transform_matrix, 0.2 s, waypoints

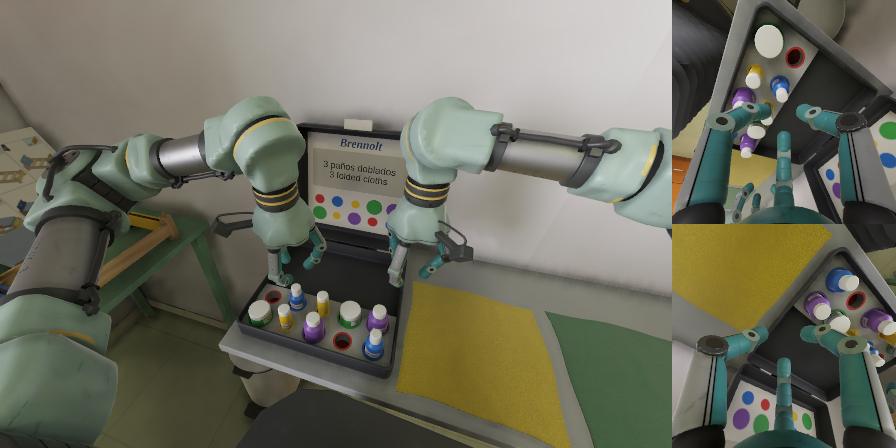R 457 23 136, -1 0 -100, -19 98 0, 43, tips 0 -29 147, 26 15 147, -26 15 147. L 391 216 142, 12 1 -99, 45 89 7, 34, tips 0 25 146, 22 -13 147, -21 -12 146. Base. Head 20 36. Camera 108 32 477, 76 28 -59, 34 -94 0
right matrix: -0.982 -0.191 -0.006 0.457 -0.191 0.982 0.003 0.023 0.006 0.004 -1.000 0.136; gripper: 0.043; thumb: 0.000 -0.029 0.147; index: 0.026 0.015 0.147; middle: -0.026 0.015 0.147
left matrix: -0.883 0.453 0.123 0.391 0.458 0.889 0.012 0.216 -0.104 0.067 -0.992 0.142; gripper: 0.034; thumb: 0.000 0.025 0.146; index: 0.022 -0.013 0.147; middle: -0.021 -0.012 0.146
base: 0.000 0.000 0.000
head: 0.349 0.629

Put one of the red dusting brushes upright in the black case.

right matrix: -0.920 -0.391 0.000 0.486 -0.391 0.920 0.005 0.006 -0.002 0.004 -1.000 0.137; middle: -0.025 0.015 0.147
left matrix: -0.881 0.452 0.141 0.429 0.457 0.889 0.008 0.216 -0.122 0.072 -0.990 0.145; middle: -0.022 -0.012 0.146
